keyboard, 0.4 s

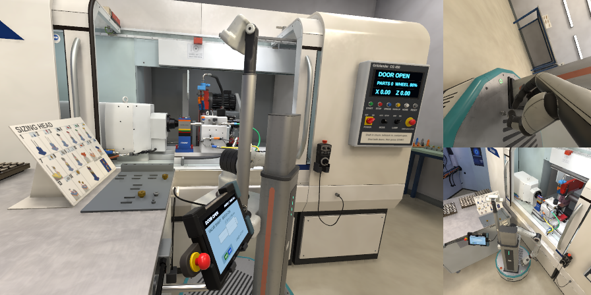R 288 953 1091, -37 87 -34, 46 -14 -87, 0, tips 31 51 169, 29 76 167, 9 62 97, -14 59 86, -30 57 78. Base. Camera 1273, 1 20 98, 100 -4 0

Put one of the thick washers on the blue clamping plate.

> z5 thumb -3 -7 6 index 0 1 3
